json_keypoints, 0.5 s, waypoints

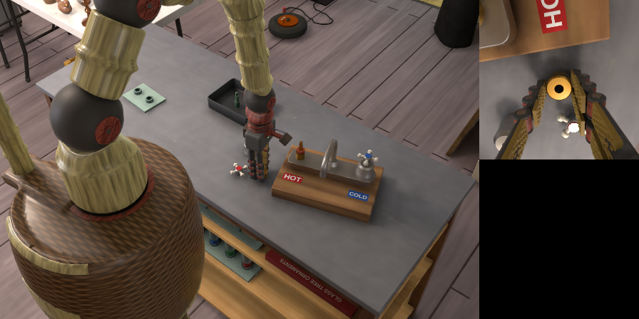R 502 -76 28, 0 0 -100, -100 -6 0, 34. Base. Camera -399 -636 1178, 57 40 -72, 54 -84 -4
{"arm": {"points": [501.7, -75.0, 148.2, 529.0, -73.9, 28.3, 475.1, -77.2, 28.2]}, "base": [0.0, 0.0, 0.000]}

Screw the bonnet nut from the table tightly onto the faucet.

{"arm": {"points": [521.1, -97.4, 247.3, 540.8, -84.8, 127.4, 502.5, -109.4, 127.2]}}
